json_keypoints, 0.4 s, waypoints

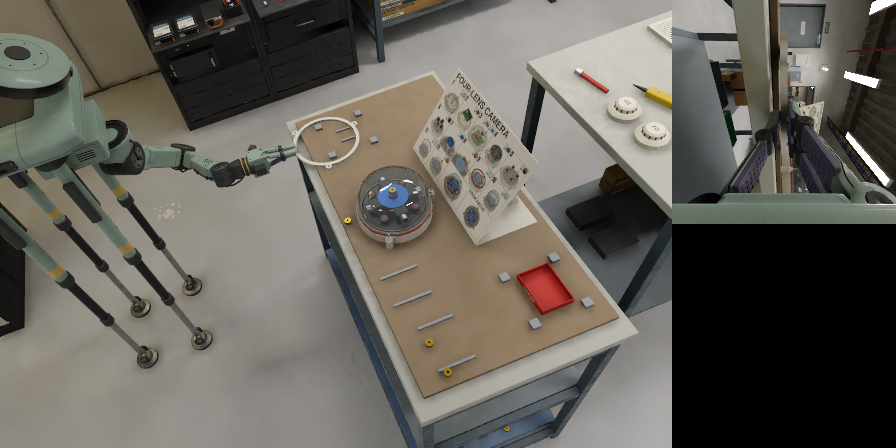R 751 -109 16, 100 -6 3, -3 0 100, 8. Base. Camera 637 -1430 1312, 9 60 -80, 93 -33 -14
{"arm": {"points": [631.7, -102.1, 12.4, 751.9, -109.1, 2.2, 751.0, -109.1, 30.0]}, "base": [0.0, 0.0, 0.000]}

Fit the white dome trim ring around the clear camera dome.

{"arm": {"points": [636.5, -114.2, 64.8, 756.2, -125.2, 58.7, 755.5, -125.2, 79.1]}, "base": [0.1, 0.0, 0.000]}
